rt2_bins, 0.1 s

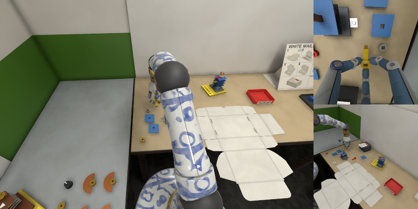R 613 -24 64, -1 0 -100, 65 76 0, 22, tips 0 -19 146, 16 9 146, -17 10 145. Base. Head -15 47. Camera 17 131 690, 66 -17 -73, -26 -97 0

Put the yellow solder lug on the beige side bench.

0 129 128 118 128 128 128 242 128 128 128 128 128 128 128 128 128 128 128 128 128 128
